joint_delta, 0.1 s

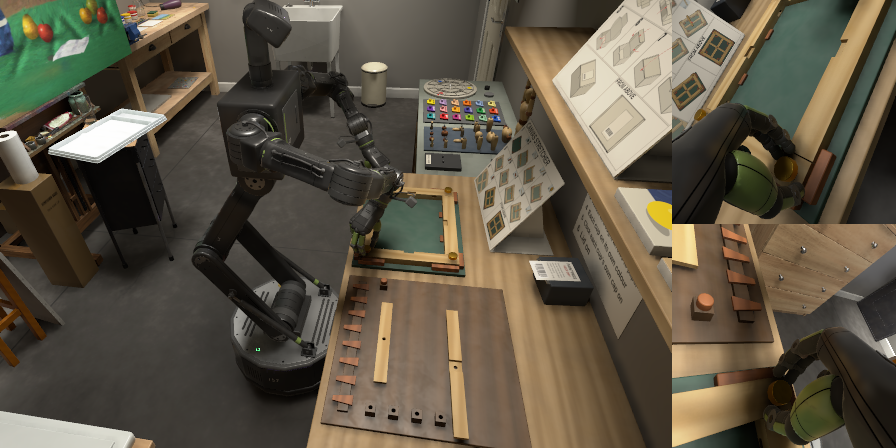R joints 87 26 -116 101 97 -99 -157, 359 -184 53, 0 -1 -100, -61 -79 1, 31, tips 15 24 124, 24 70 125, 7 70 125, -10 41 64, -21 39 59. L joints 40 67 -72 135 34 -53 40, 343 173 55, 0 0 -100, -81 58 0, 31, tips 15 -24 125, 24 -69 125, 7 -70 125, -10 -40 66, -21 -39 59. Torso joints 443. Base. Camera 470 -1186 926, -16 77 -61, 98 18 -3

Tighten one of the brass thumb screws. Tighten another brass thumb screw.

R502496495513480496477501t500500500i500500500m500501500r500500501l500500500 L483487511512451456569499t500499500i500500500m500501500r500500500l500500500 B500500500
